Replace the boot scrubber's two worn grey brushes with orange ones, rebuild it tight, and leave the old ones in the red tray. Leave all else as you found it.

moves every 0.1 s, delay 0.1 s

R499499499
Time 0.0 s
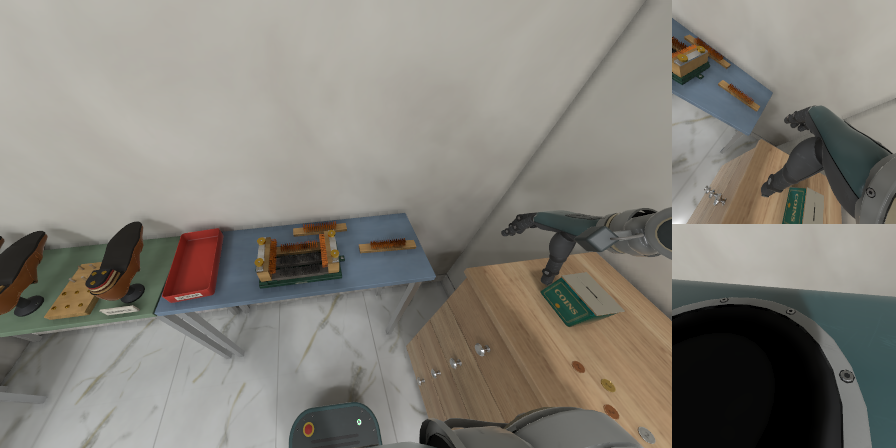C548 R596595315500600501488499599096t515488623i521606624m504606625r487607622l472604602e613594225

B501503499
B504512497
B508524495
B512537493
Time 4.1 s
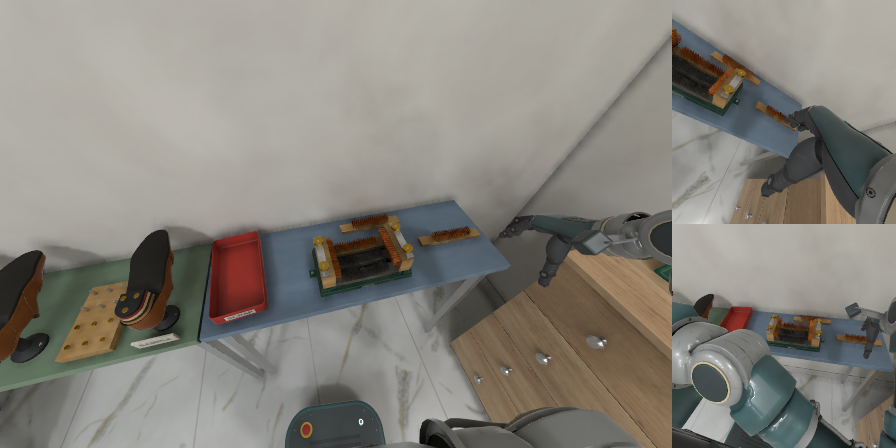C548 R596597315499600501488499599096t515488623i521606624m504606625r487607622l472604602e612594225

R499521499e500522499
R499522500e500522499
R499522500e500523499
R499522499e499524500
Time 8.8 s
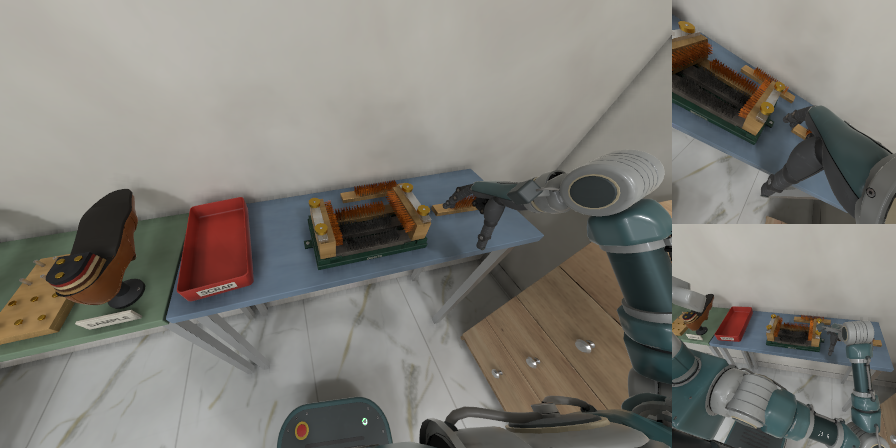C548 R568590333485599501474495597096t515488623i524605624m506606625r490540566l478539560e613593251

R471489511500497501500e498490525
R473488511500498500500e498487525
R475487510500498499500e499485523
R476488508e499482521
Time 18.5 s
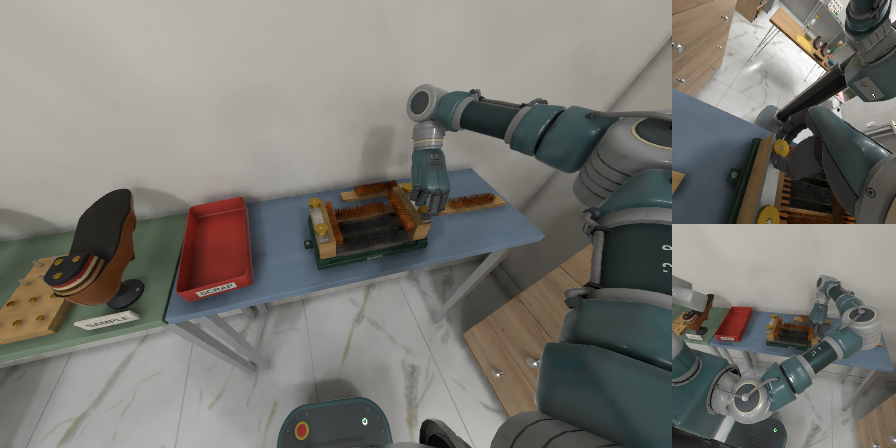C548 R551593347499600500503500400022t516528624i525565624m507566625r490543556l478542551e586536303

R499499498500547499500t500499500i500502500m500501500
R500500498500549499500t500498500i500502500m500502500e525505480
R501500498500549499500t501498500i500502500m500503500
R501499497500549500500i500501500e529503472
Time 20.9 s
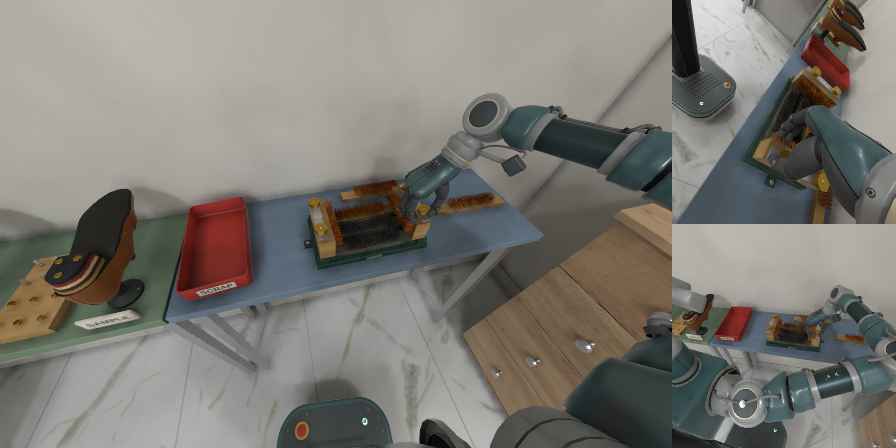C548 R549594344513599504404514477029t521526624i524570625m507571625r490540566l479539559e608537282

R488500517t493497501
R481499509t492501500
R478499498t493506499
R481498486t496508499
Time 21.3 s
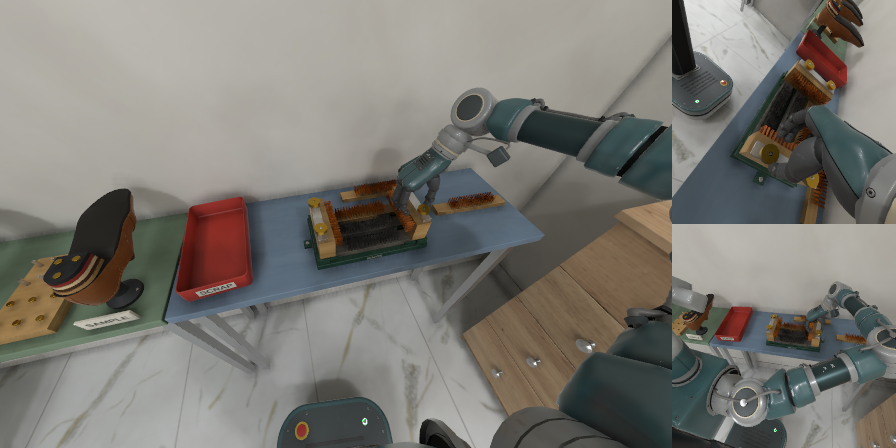C548 R545594349514599504404514477039t514516625i524570625m507571625r490540566l479539559e603535287

R489498479t500509499
R500499477t504508499
R510500480t508505500
R518500488t509499500e510503487
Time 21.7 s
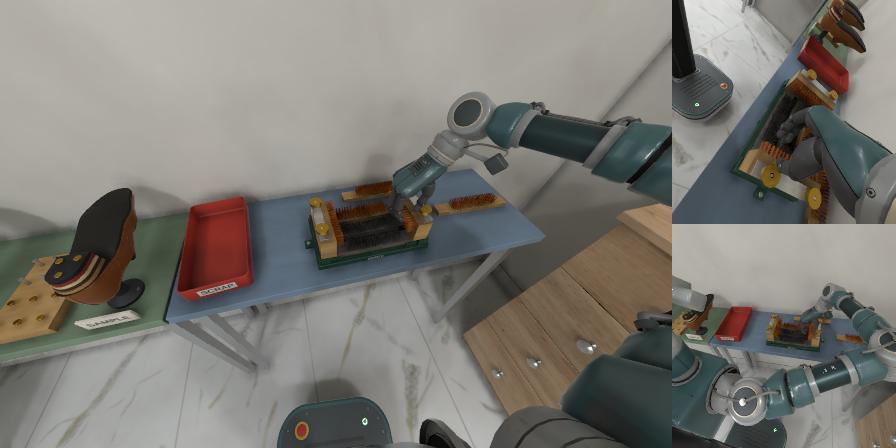C548 R542594343513599505404514477026t508529623i524570625m507571625r490540566l479539559e605535285

R522500499499500502500t508495501e507503491
R521499511498500508500t505491502
R518498519497500513500t500489502
R511498515497500510500t497489502
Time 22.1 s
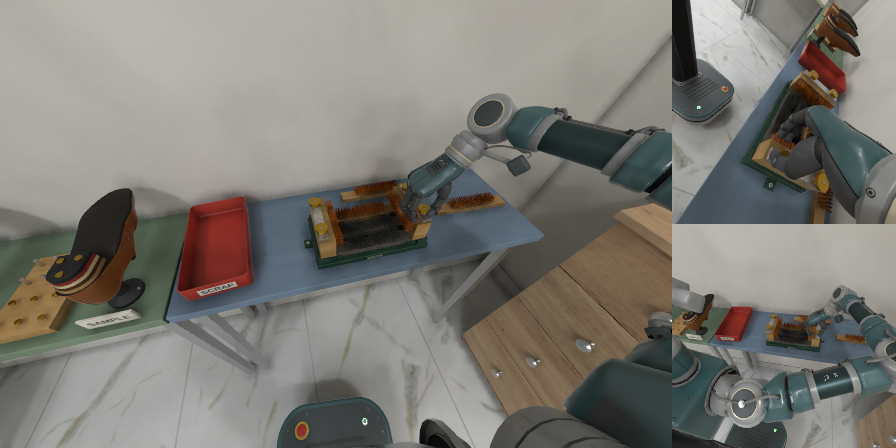C548 R550593344506600503403507476027t521529623i524570625m507571625r490540566l479539559e608537282

R503499506t495492501
R498498499500500501500t497499500
Rt497502500
R498499499501500499500
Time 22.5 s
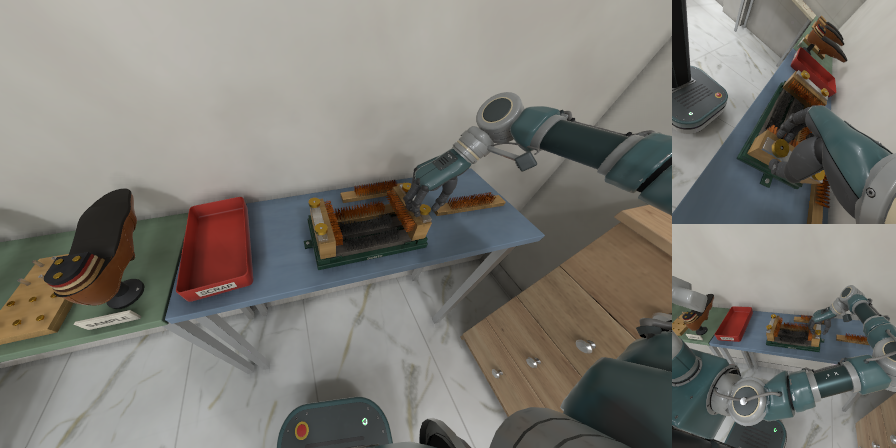C548 R552593347499600501403500476035t516520624i524570625m507571625r490540566l479539559e608539282

R489501504502500493500
R479502508503500488500t500501500
R474501505503500489500
R476500497502500494500e490490509
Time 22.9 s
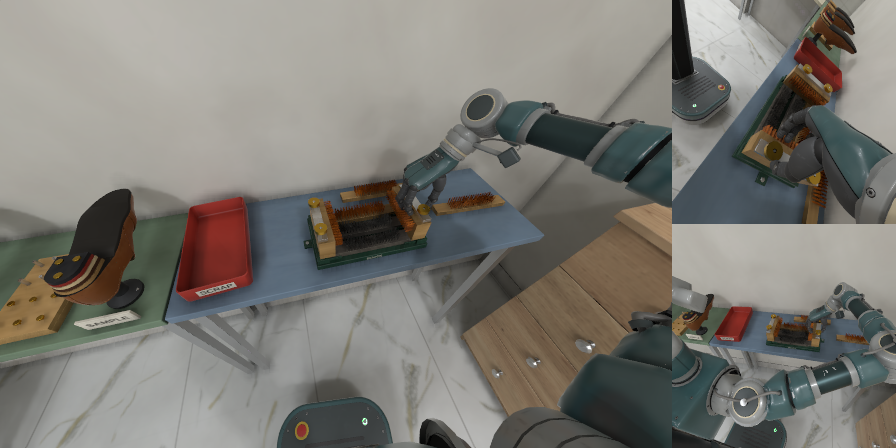C548 R547594349510599504403511476037t514519625i524570625m507571625r490540566l479539559e605536286

R482499486t501507499
R490499479t503508499
R501500477t506507499
R511500480t508503500
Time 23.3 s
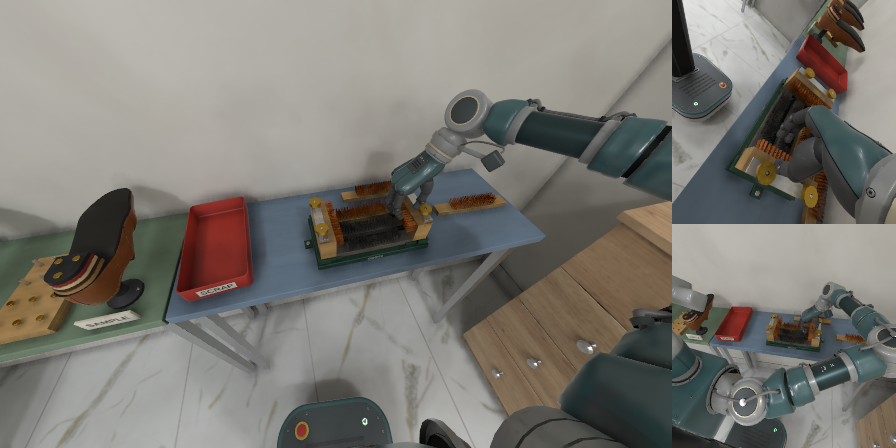C548 R541593344513599505404514476029t510526623i524570625m507571625r490540566l479539559e604533286

R518500489t507499501
R520501499t505496502
R516501510t502495501
R508500517t499493501e493496509
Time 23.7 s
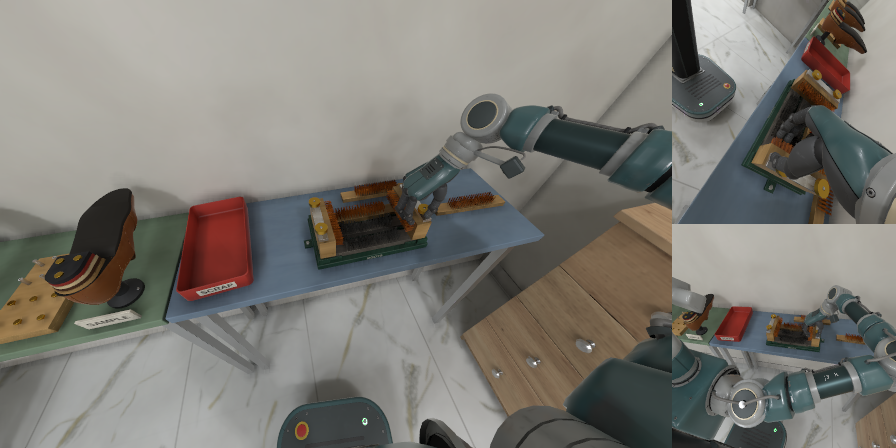C548 R548594342513599505404514477027t520528624i524570625m507571625r490540566l479539559e608536282

R497499519500500499500t497494501e488494515
R487499517t494496501e487495516
R480500508t492501500e489497513
R478499498t493506499
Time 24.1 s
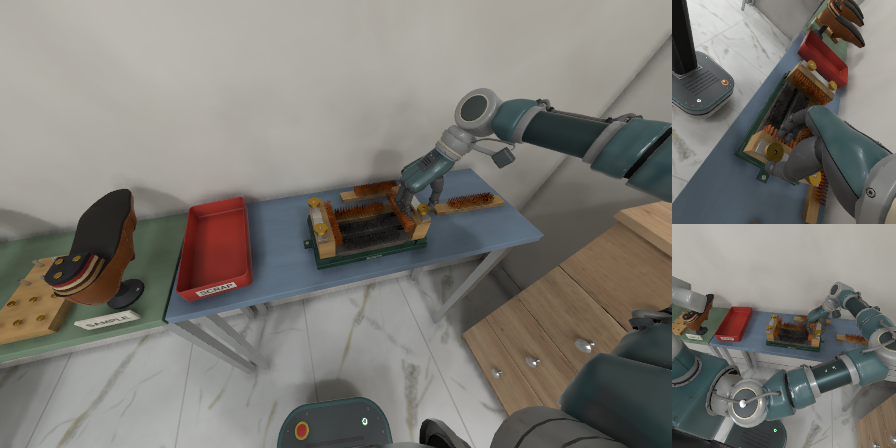C548 R547594349514599504404515477040t519515626i524570625m507571625r490540566l479539559e604535286

R482498487t496509499
R489498479t500511499
R500499476t504510499
R510500479t508506499
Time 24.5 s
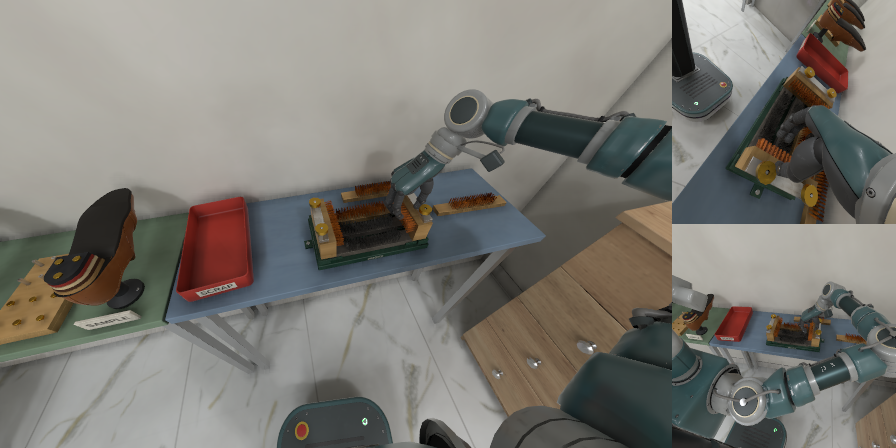C548 R541593344514599505404515476031t507524624i524570625m507571625r490540566l479539559e604533286

R518500489t509500500
R520501499t507496501
R516501510t504493502e500500500
R509501518t500490502
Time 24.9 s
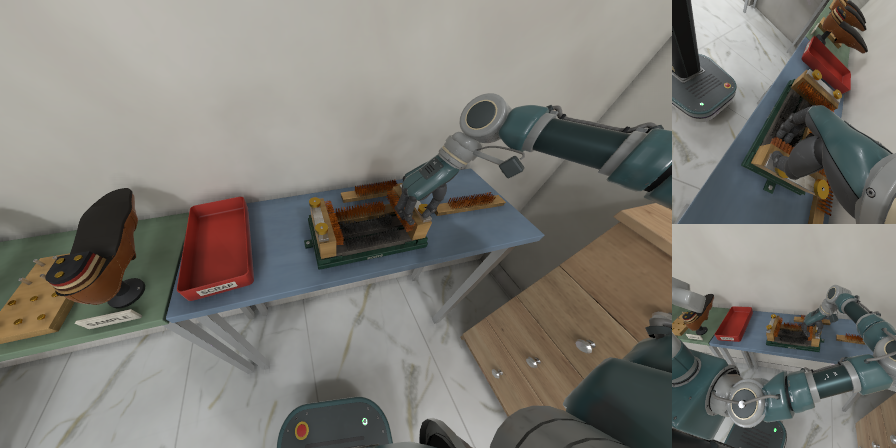C548 R548593342514599505404514477023t519532622i524570625m507571625r490540566l479539559e608536282

R498500520t497490502
R488500517t493493501
R480499508t491498500
R478499498t492504499
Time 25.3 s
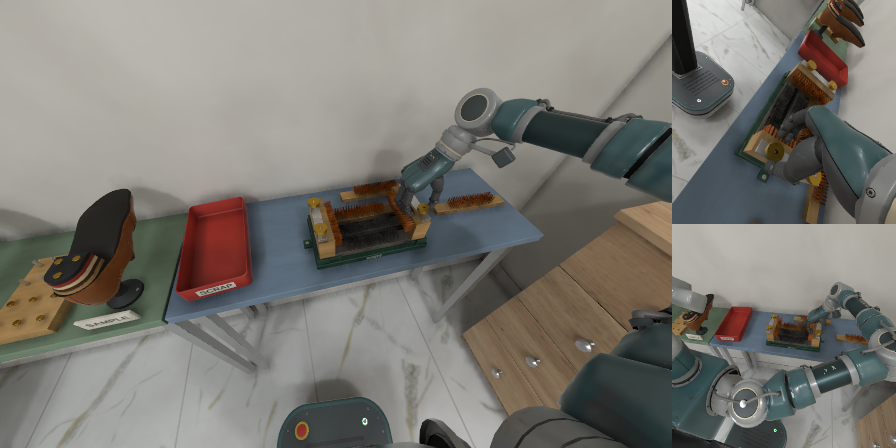C548 R547594349514599504404515477040t519515625i524570625m507571625r490540566l479539559e604535286

R482498487t495508499
R489498479t499511499e506498492
R500499476t504511500e511500486
R510500479t508507500
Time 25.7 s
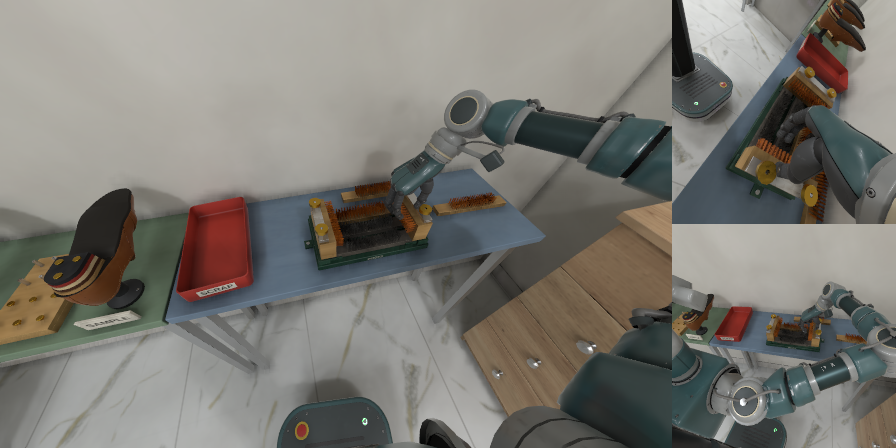C548 R541594344514599505404515476031t507524623i524570625m507571625r490540566l479539559e604534286

R518501489t507500501
R520501500t505497501
R516500511t502495501
R508500517t499494501
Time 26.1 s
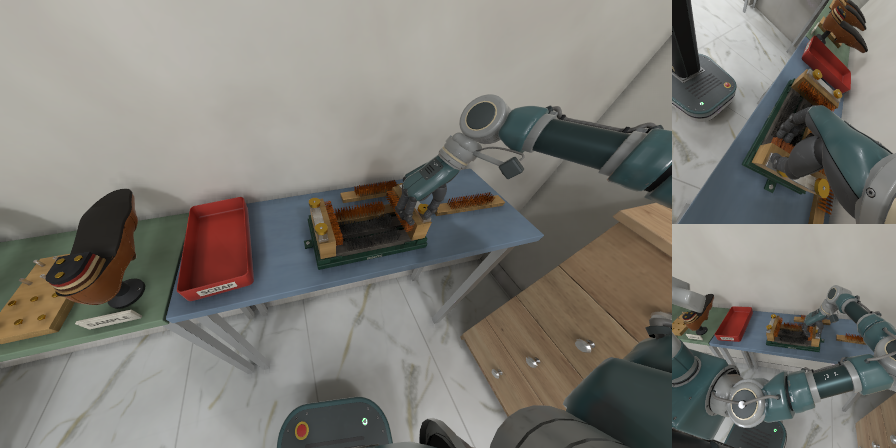C548 R548594342514599505404515477027t519528624i524570625m507571625r490540566l479539559e608535282

R496500519t497496500
R487499516t496499500
R480499507t496503499e489494512
R479499496e493494506
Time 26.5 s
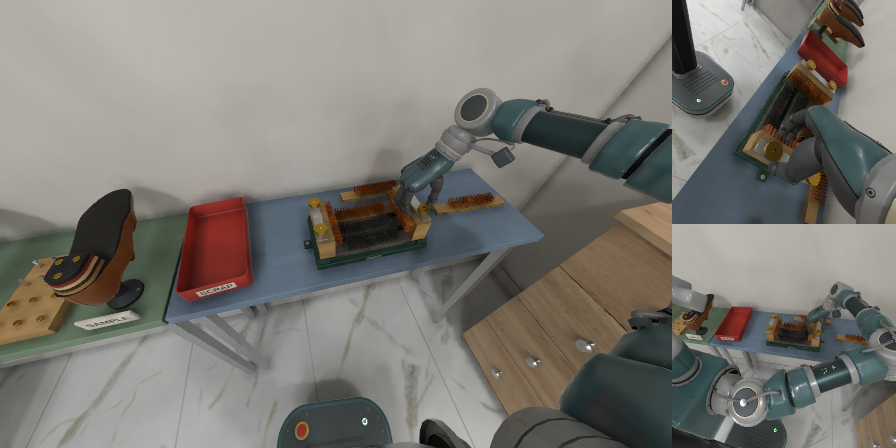C548 R547594349514599505404514477037t515519625i524570625m507571625r490540566l479539559e604535286

R483499486t500505499
R491499479t502504500
R502499478t504502500
R511500481t505498501
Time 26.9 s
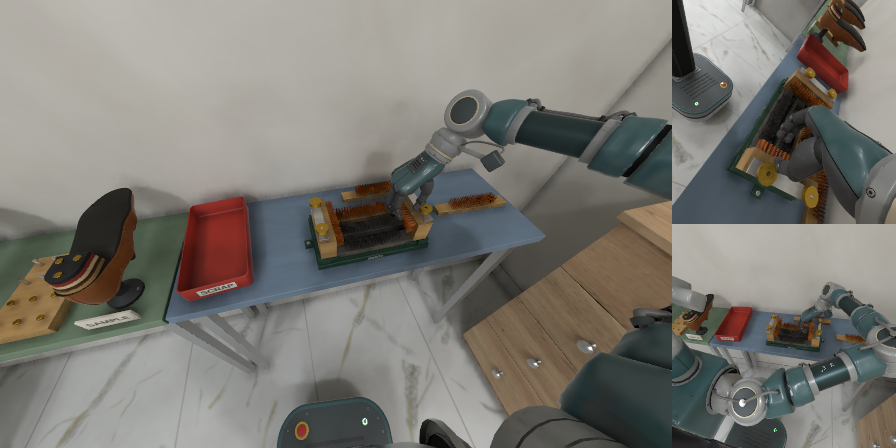C548 R542593344514599505404515476028t512527623i524570625m507571625r490540566l479539559e604533286

R517500490500501501500t503496501
R520500500499500502500t501494501
R520499512497500508500t499494501
R516498518497500513500
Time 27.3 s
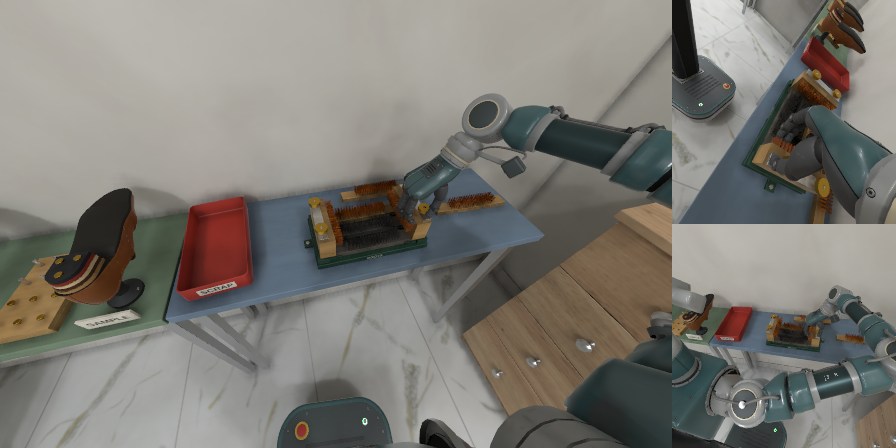C548 R548593342512599504404512477031t518524624i524570625m507571625r490540566l479539559e608536282

R510498513498500510500t498498500e499505504
R503498504499500504500t498500500e499500502
Rt499501500
hold
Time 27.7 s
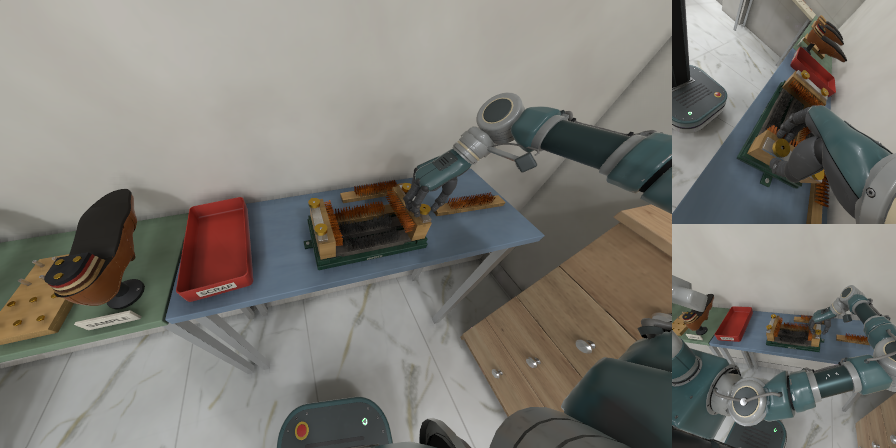C548 R552593347500600501403500477034t515522625i524570625m507571625r490540566l479539559e608538282

Rt500503500i500497500m500497500
Rt500506500i500495500m500495500
R499499498i500495500m500495500
R499498498t500502500i500499500m500499500
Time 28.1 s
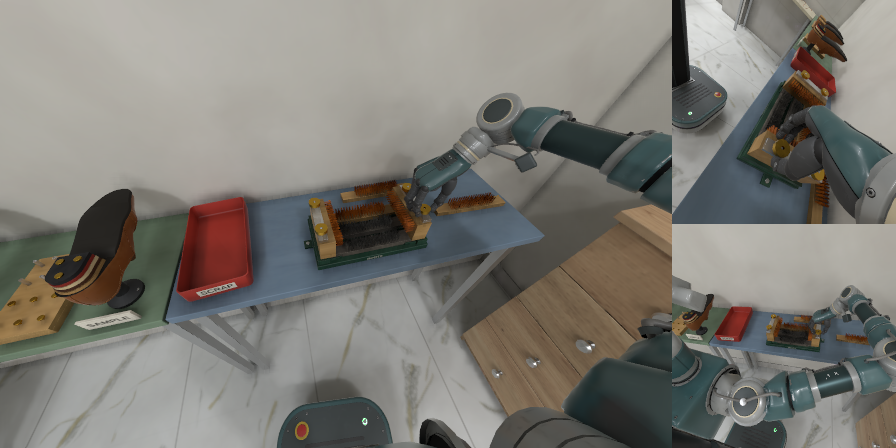C548 R552593347500600501403500477026t515526625i524566626m507567625r490540566l479539559e608538282

R499498498500499500500t500506498i499498499m500498499
Rt501515495i499494498m499494497r500500497l500500498
Rt502523493i499490497m499490496
R498498499t502521493r500500497l501500497
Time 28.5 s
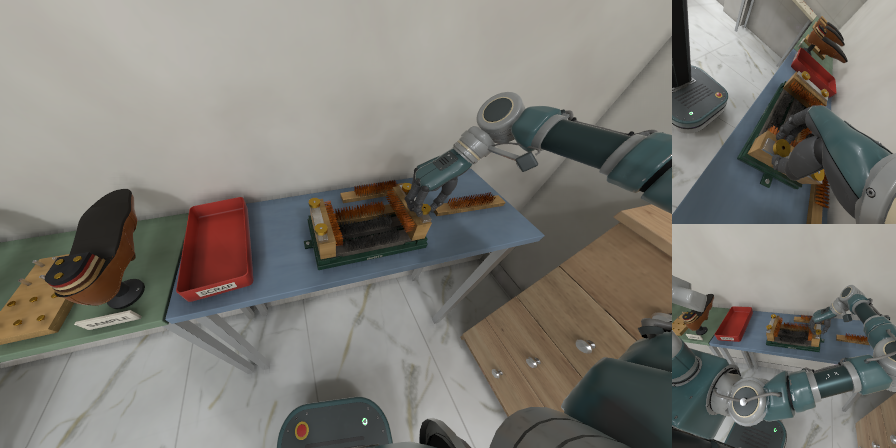C548 R552593346500600501403500476022t515528624i524564625m506566625r490540564l479539558e608538282

R498497499501499500500t501517495i499492498r500500497
R498496499501498500500t501515496i499493499m500493498r500500497l501501497
R499496499500496500500t501514496i499494498r500500497
R499497499500487500500t501517495i499493498m500492497r500500497l500500498
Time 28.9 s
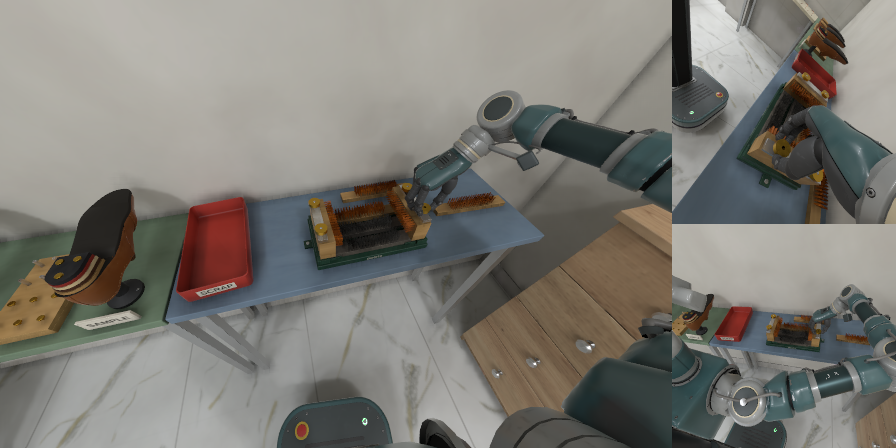C548 R551592346500600501403500474021t515528624i524564625m506565625r491540560l479540555e608538282

R499499499500477500500t501514496i499494498m500493497l500500498
R499499499500467500500r499501498l500500498e480496524
R499499499500461499500t502517495i498493498m500492497l500501498
R498499499500457499500t502519494i498492497m500491496
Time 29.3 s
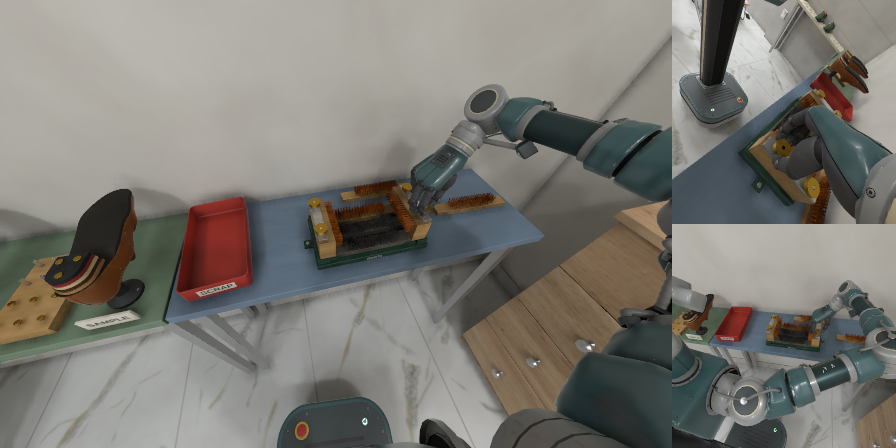C548 R552592346499600501419500441021t515528624i524564625m506565625r490540558l479540552e603537288

R498499499500456500500t502521493i498491497m500490496r500501499l500501499e473497526
R498499499500456500500r500501499
R498499499500456499500r500501499l500501499
R498499499500456499500r500501499e479497516
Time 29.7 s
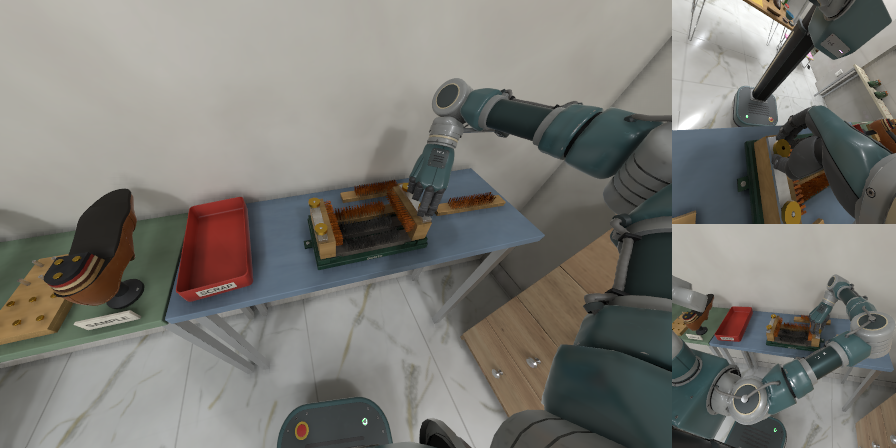C548 R552592346499600502468501405021t516528624i523563625m507565624r490542557l478541551e593535298

R498498499500459499500
R498496498500474500500
R498493498500489500500e495495502
R499490498e496490500
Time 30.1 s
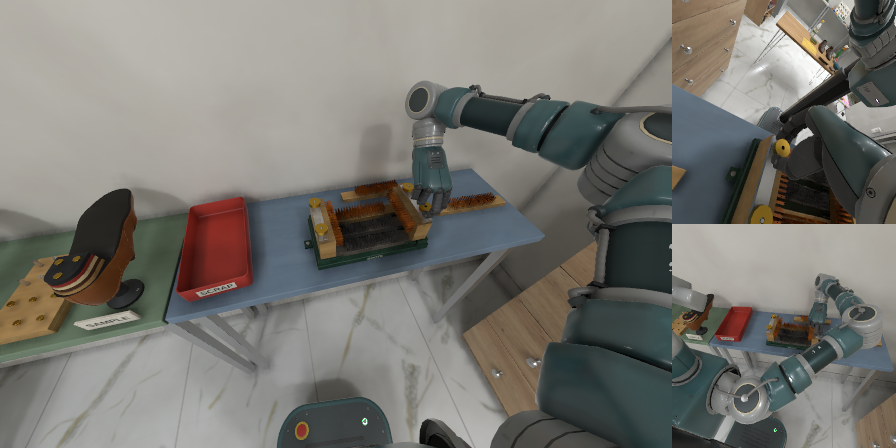C548 R552591346499600501514501401021t516528624i523564625m507565625r490542556l478542551e587534302

R498489498e496491500
Rt500514496i499494498m499493498r500501500e497495501
R500498499
hold
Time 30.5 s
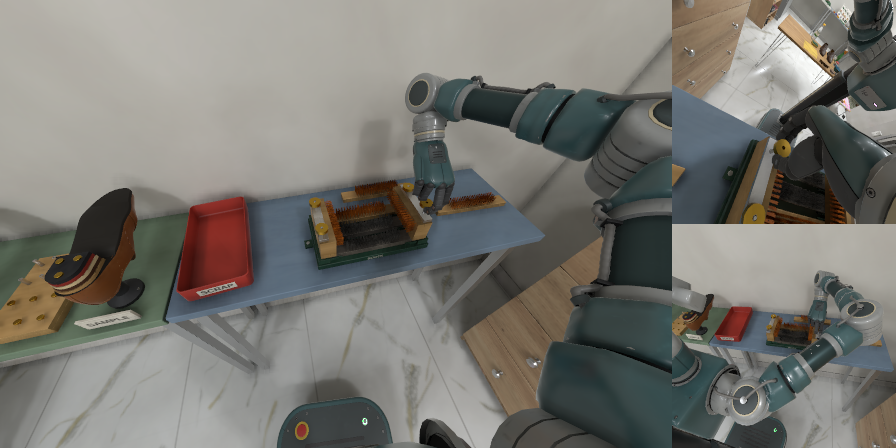C548 R552588346499600501515501401021t515529624i523564625m506566625r490543556l478542551e586531302

hold
R500490501500506500500t501513497e498495500
R502480503500515500500t501511498i500495499m500494498e498490498
R505474507500529500500t501510498i500496499e501491496
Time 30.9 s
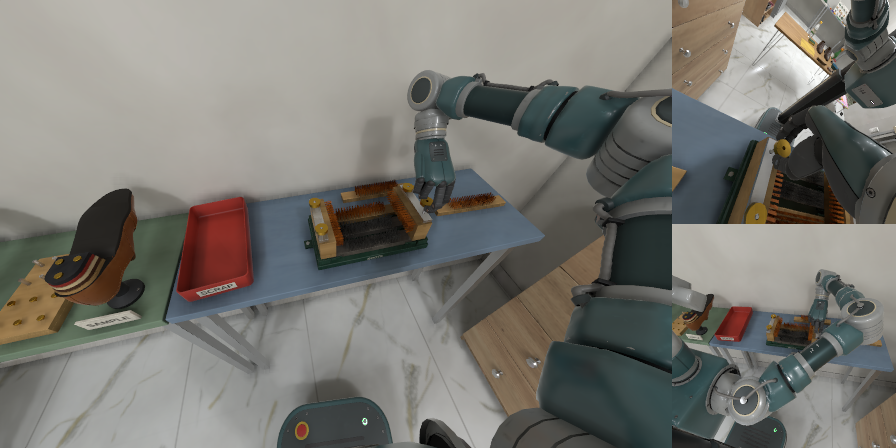C548 R552586347499600501509501400021t515528624i523564625m506566625r490543556l478542551e586530302

R507475511500542500500t501510497m500495498e505496495
R509478514500550500500e510499492
R509482514500552500500t501511497m500494498
R509487514500552500500t501512497i499495499
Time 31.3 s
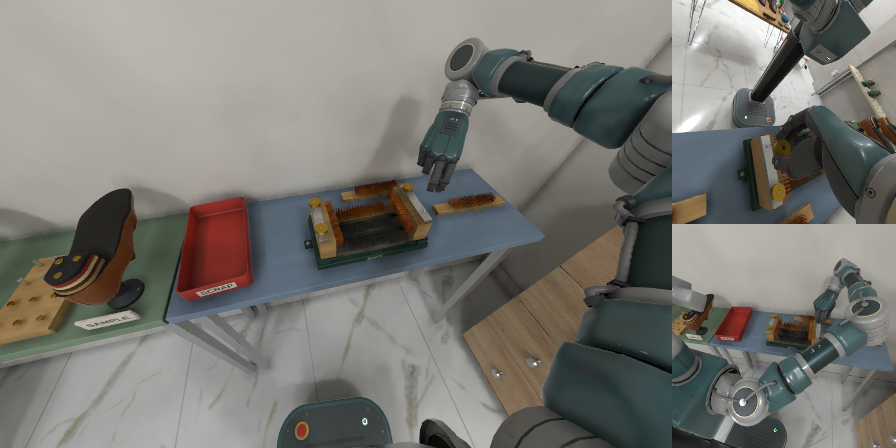C548 R555576352500600501451501413022t515528624i524564625m506566625r490543556l478542551e588527299

R508492514500552500500
R508497513500553500500e529515479
R508502513500553500500e531516473
R509511513501553500500e529511471
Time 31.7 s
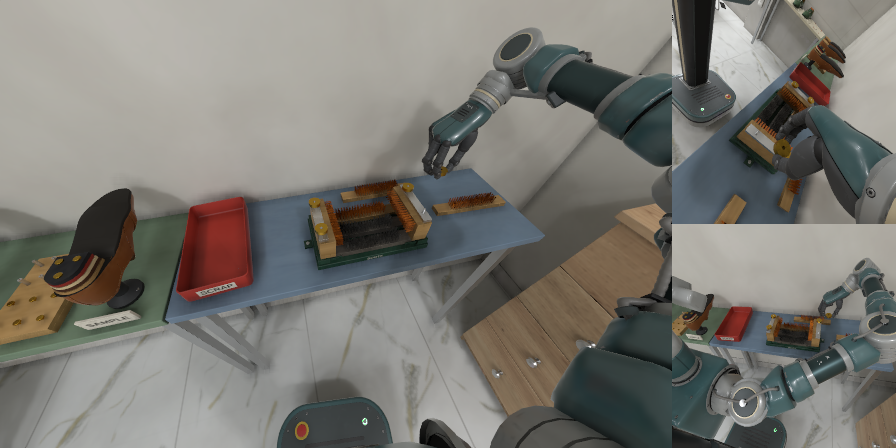C548 R559574358500600500404500471022t515528624i524564625m506566625r490543556l478542551e597530292

R507519514501552500500e526512471
R507533513501550500500e524518473
R507546512501547500500
R505556509501537500500
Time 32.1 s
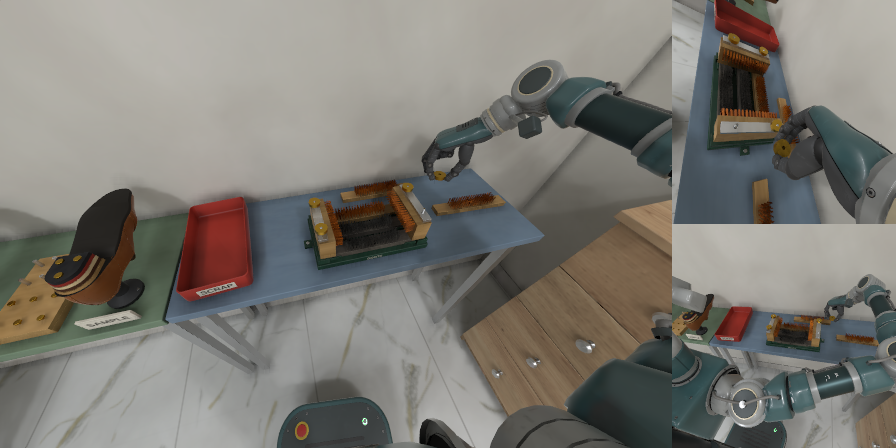C548 R563584365499600500409499542022t515528624i524564625m506566625r490543556l478542551e608536281

R502560505501526499500t502511497
R501561502501516499500
R500558500501509499500
R499546498
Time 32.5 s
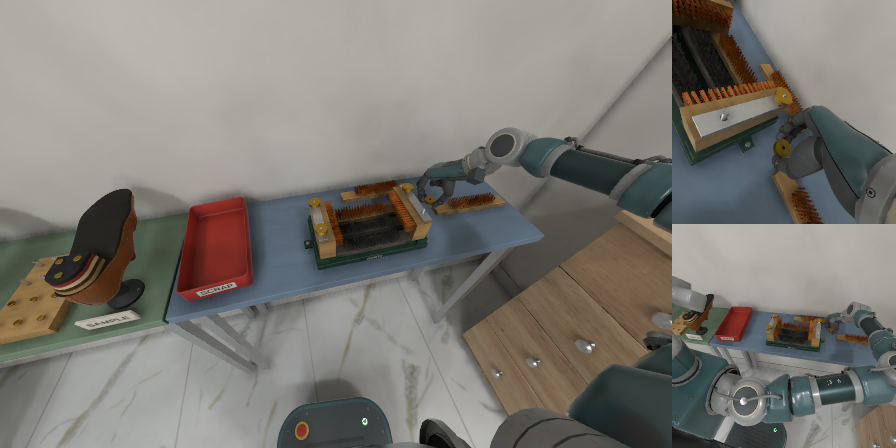C548 R564608368499600501430499571022t515528624i524564625m506566625r490543556l478542551e612542277

R499530498500501500500
R499514499
Rt501507499i499497499m500496498
Rt501508498m500496498
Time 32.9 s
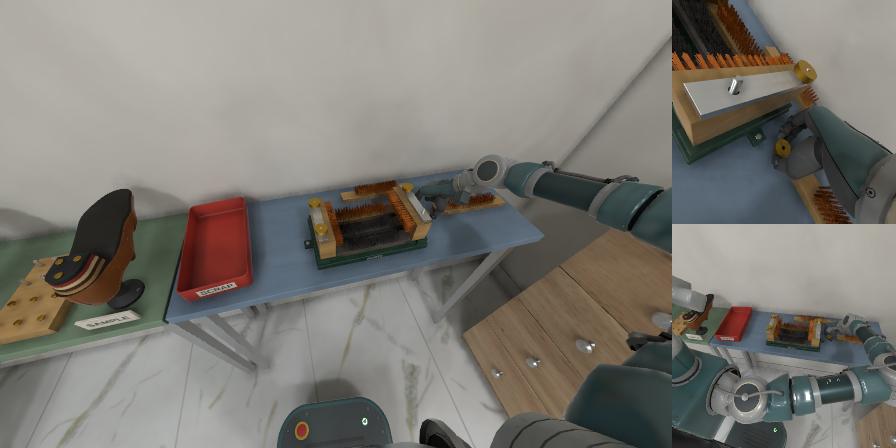C548 R564619368499600500431499573022t515528624i524564625m506566625r490543556l478542551e611547279

Rt501509498i499496499m500495498
R499501498t501508498i500497499m500496499
Rt500503500i500499500m500499500
Rt500499500i500501500m500501500
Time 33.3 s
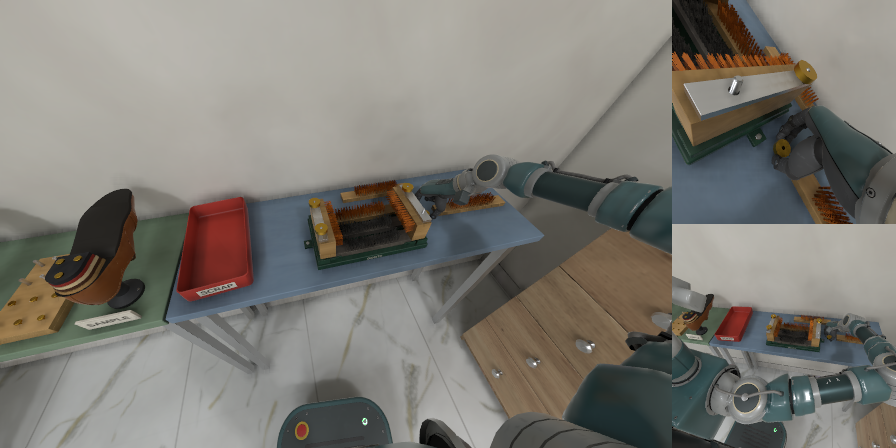C548 R564619368499600500431499573022t515528624i524564625m507566625r490543556l478542551e611547279

Rt500498500i500501500m500501500
Rt500497500i500502500m500502500
Rt500497500i500502500m500502500
Rt500495500i500505500m500505500
